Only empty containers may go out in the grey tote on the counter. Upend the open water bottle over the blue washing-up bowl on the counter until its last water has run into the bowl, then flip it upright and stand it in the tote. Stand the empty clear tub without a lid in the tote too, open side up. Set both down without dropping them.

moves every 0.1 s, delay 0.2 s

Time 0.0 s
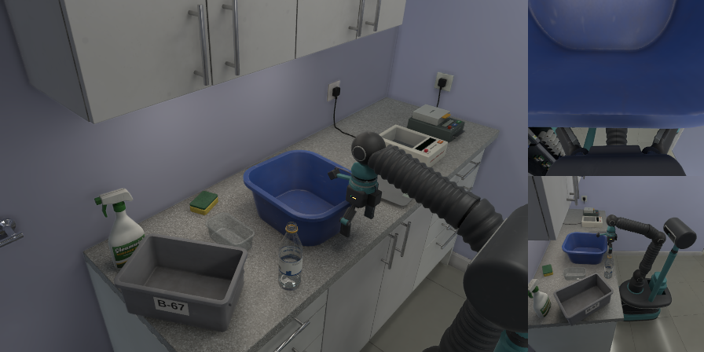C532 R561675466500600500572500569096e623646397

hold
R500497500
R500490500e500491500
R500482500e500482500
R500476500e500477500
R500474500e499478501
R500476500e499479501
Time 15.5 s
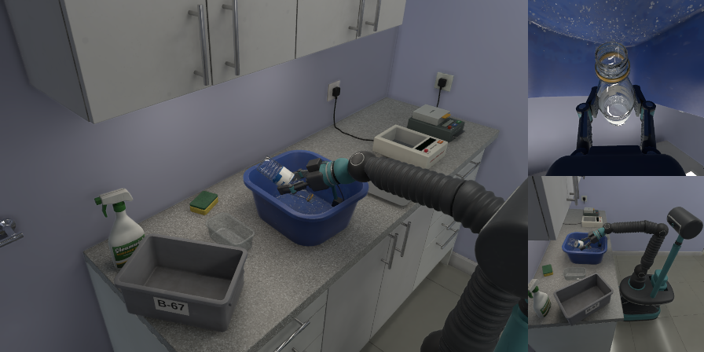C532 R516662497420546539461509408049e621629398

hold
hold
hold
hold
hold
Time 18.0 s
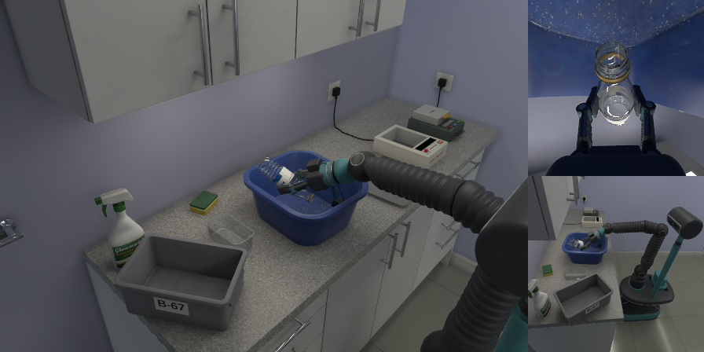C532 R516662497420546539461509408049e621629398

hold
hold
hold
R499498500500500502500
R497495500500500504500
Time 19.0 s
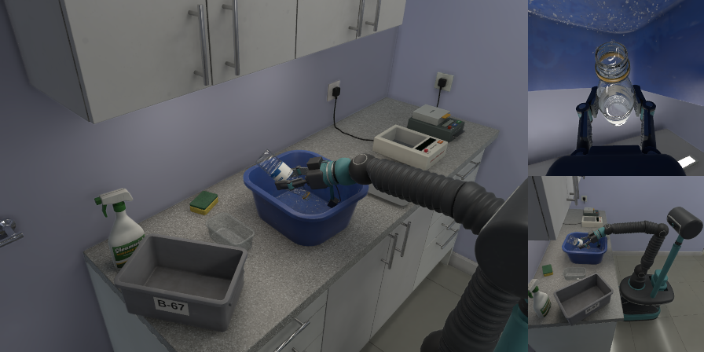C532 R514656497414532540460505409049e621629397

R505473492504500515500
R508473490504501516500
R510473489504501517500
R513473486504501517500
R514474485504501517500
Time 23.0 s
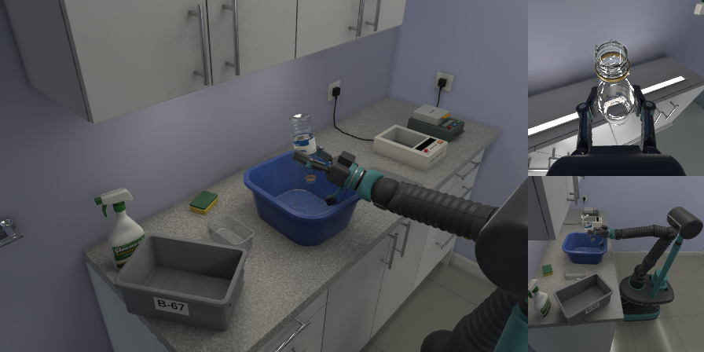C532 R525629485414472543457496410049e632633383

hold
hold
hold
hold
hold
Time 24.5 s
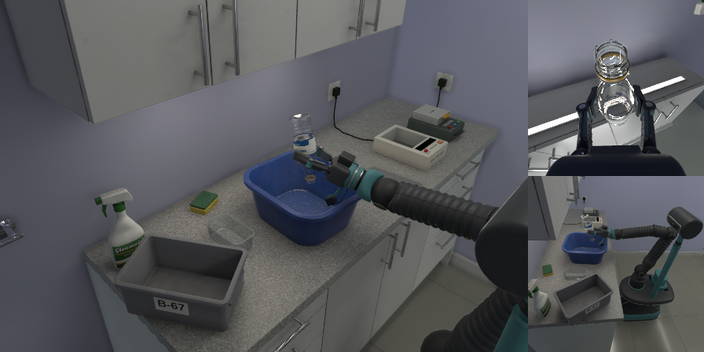C532 R525629485414472543457496410049e632633383

R493500496510500490500
R491500494514500487500
R489500493518500485500
R488500492521499483500
R487500492522498482500
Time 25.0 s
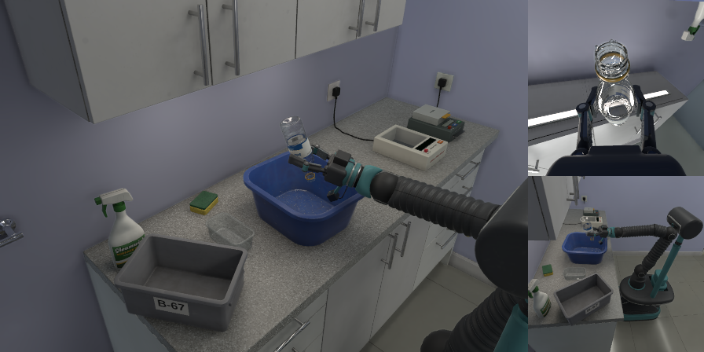C532 R521629482409481538458525412049e632633384

R487500492523498482500
R487500492523498482500
R487500491524497483500
R487500491524497483500
R487500490525496484500
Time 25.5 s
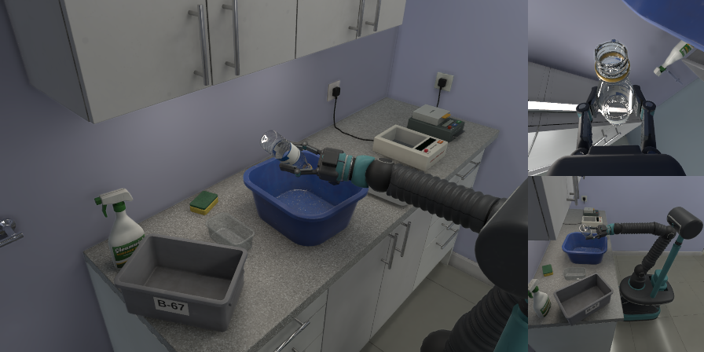C532 R514629478405498530477570432049e631632387

R486500490526495484500
R485501490526495484500
R485501490526495485500
R485500489526494486500
R485500488526493486500
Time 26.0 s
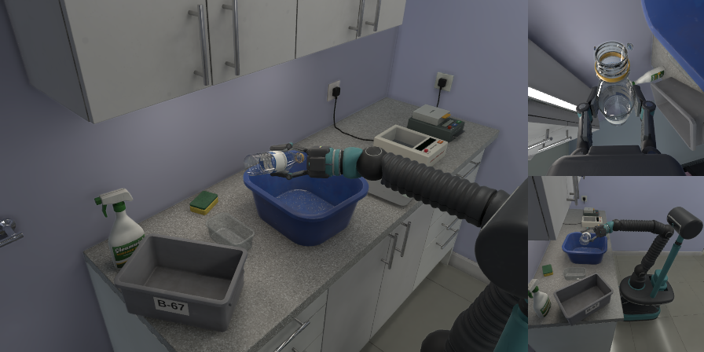C532 R507630473404513526503594467049e631632390

R484500487527492486500
R483501487527492487500
R482501486526491487500
R481501485526491488500
R479501485527491488500
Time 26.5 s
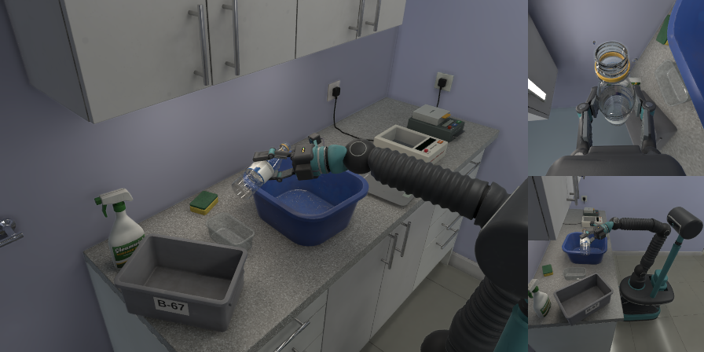C532 R498630467406525523529594517049e629630396

R478500483527490489500
R477501482526489489500
R477501481524490490500
R476502481522490491500
R476502481520491492500
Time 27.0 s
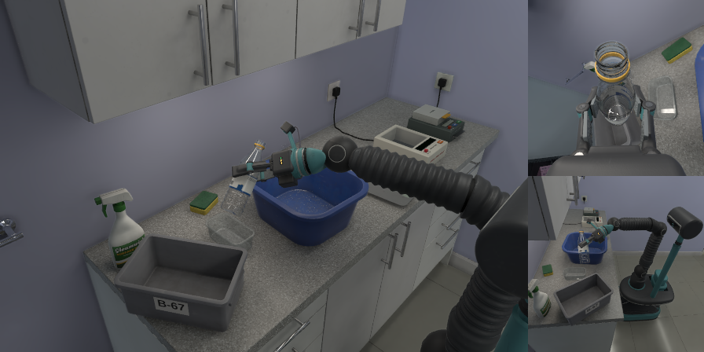C532 R485631457409536521540562567049e623629404

R475503481517492493500
R474503480514493494500
R474504480511494495500
R474504480508495496500
R475505481505496497500
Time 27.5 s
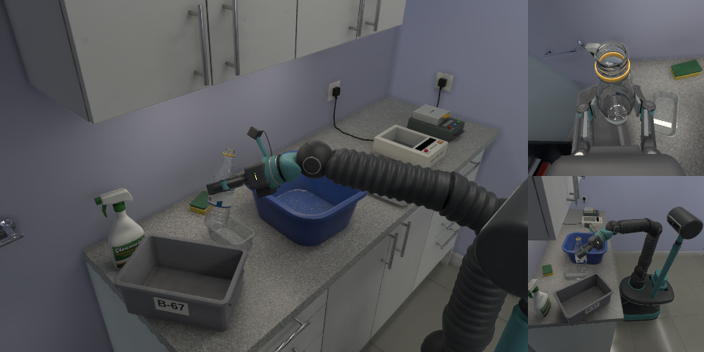C532 R473632448411542520536536586049e616628408

R475506482503497498500
R475508483502498498500
R477508484501498498500
R483507488
R490504493
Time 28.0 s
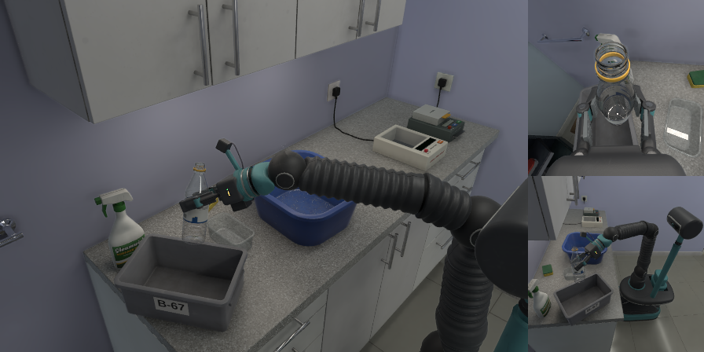C532 R459635438413545518533527591049e604629410

R495502497500500500500
hold
hold
hold
hold
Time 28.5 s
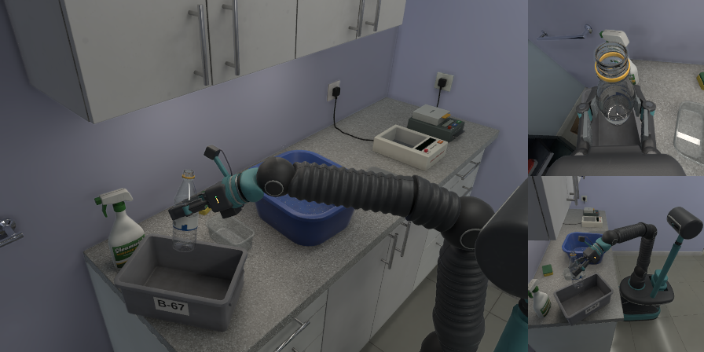C532 R455637435413546518532526591049e599629411

hold
hold
hold
hold
hold
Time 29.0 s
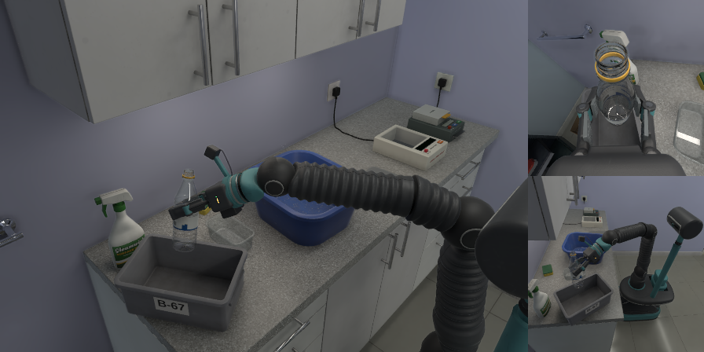C532 R455637435413546518532526591049e599629411

hold
hold
hold
hold
hold
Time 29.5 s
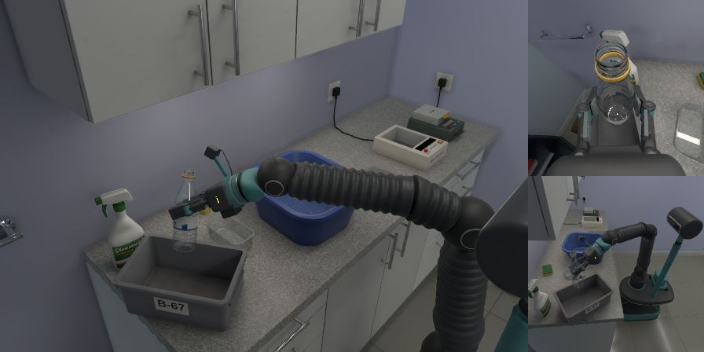C532 R455637435413546518532526591049e599629411

hold
hold
hold
hold
hold
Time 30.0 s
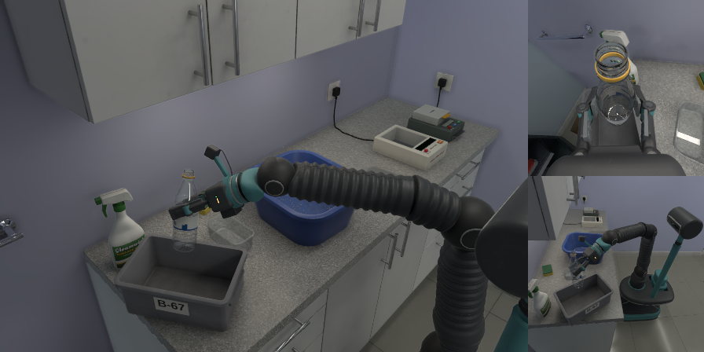C532 R455637435413546518532526591049e599629411

hold
hold
hold
hold
hold
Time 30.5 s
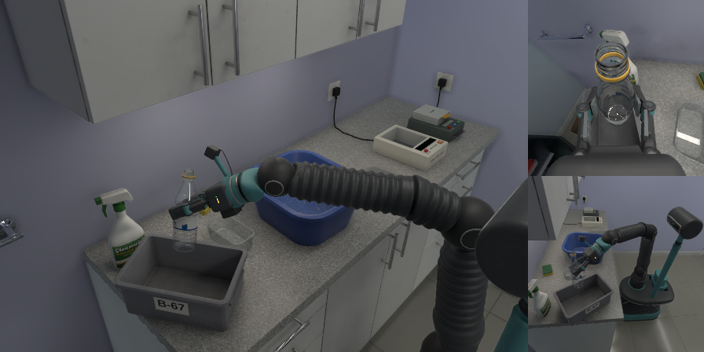C532 R455637435413546518532526591049e599629411

hold
hold
hold
hold
hold
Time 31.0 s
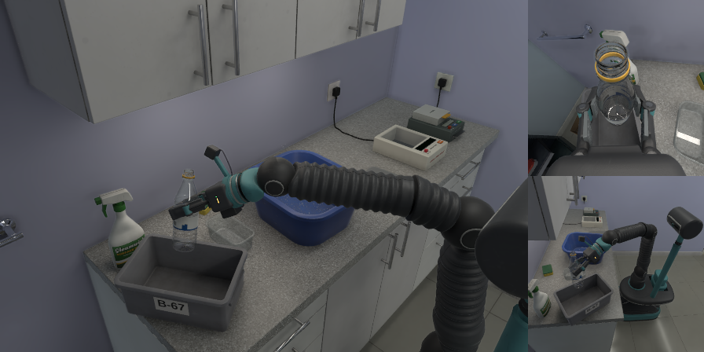C532 R455637435413546518532526591049e599629411

hold
hold
hold
hold
hold
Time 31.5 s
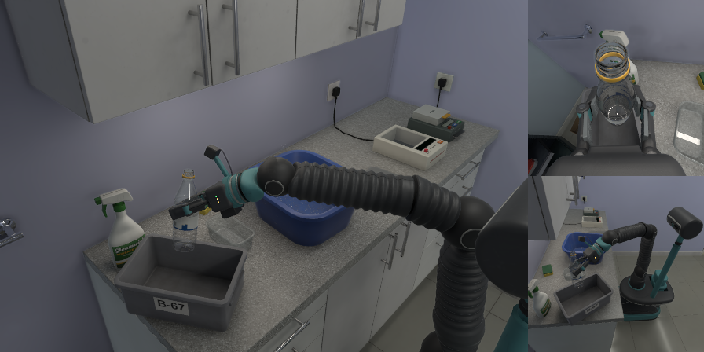C532 R455637435413546518532526591049e599629411

hold
hold
hold
hold
hold
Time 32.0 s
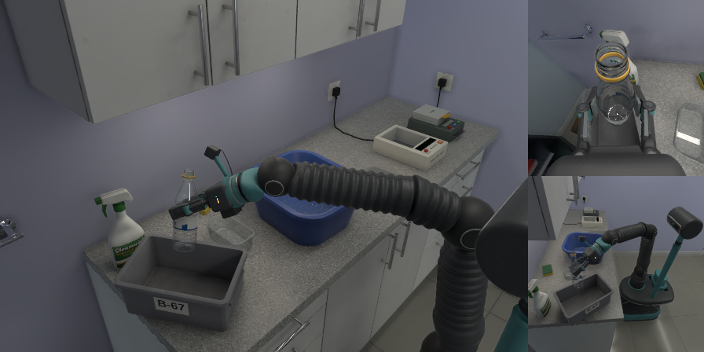C532 R455637435413546518532526591049e599629411

hold
hold
hold
hold
hold
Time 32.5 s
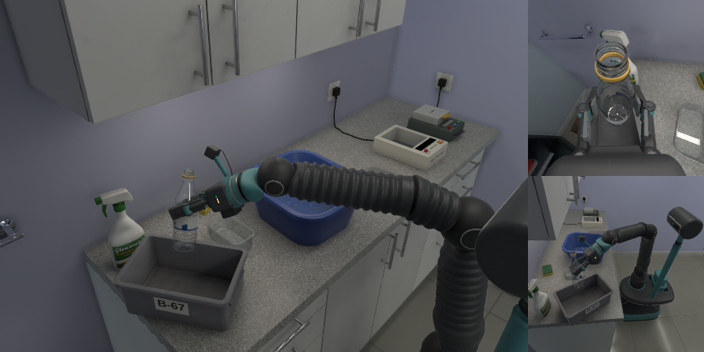C532 R455637435413546518532526591049e599629411

hold
R497502498501500499500
R492505495502500499500
R485510491503499498500
R479514489505498497500
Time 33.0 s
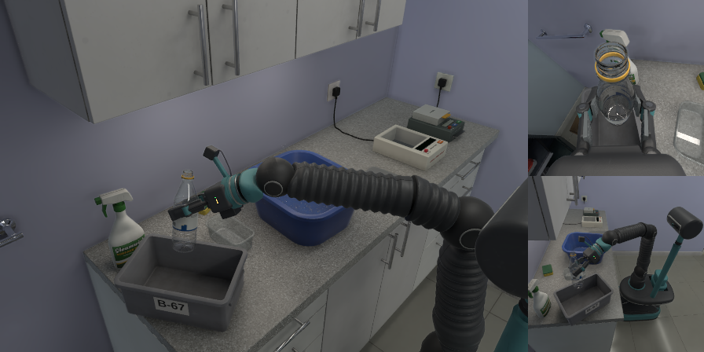C532 R454638435413546518533525591049e599629411

R474520486507498497500
R472524485509498496500
R472528486510498496500
R474531489510498496500
R481531491509498497500
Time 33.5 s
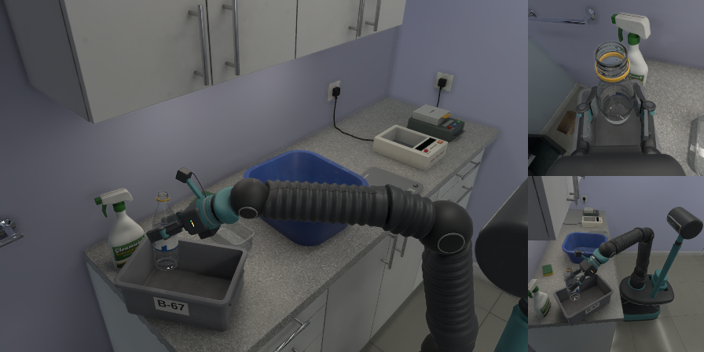C532 R442647428416549521531512594049e588631411

R488529495506499498500
R495524497
R499519500
R501513500
R500509500
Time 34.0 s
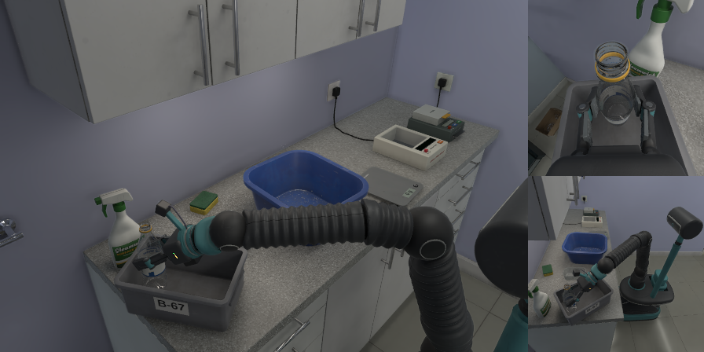C532 R434663425417550525529500596049e579634409

R500505500
hold
hold
hold
hold
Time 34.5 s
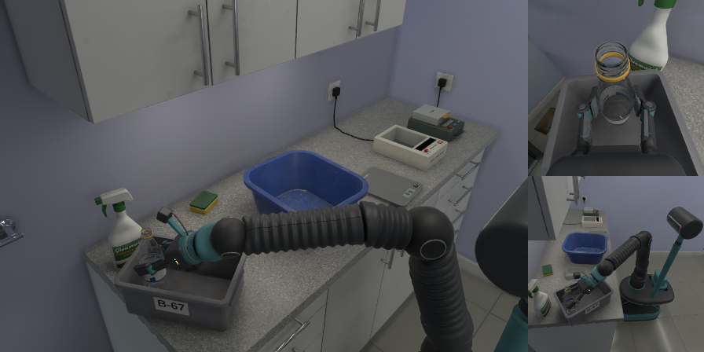C532 R434666425417550525529501596049e579634409

hold
hold
hold
hold
hold
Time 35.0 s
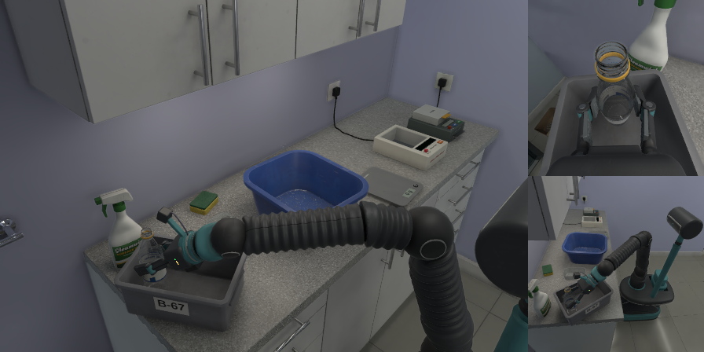C532 R434666425417550525529501596049e579634409

hold
hold
hold
hold
hold
